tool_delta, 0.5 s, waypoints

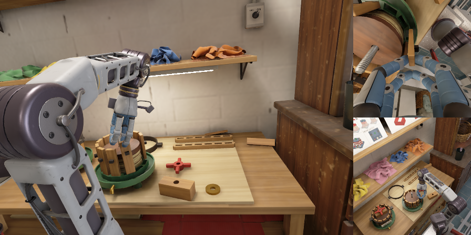R -215 256 608, -34 93 -15, 41 0 -91, 6, tips 18 -11 147, 18 11 147, -18 5 145, -18 -5 145. Base. Camera 458, -3 31 95, 99 11 0

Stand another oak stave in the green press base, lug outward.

R498485507500498503494t500516493i500476488m500481490r500519490
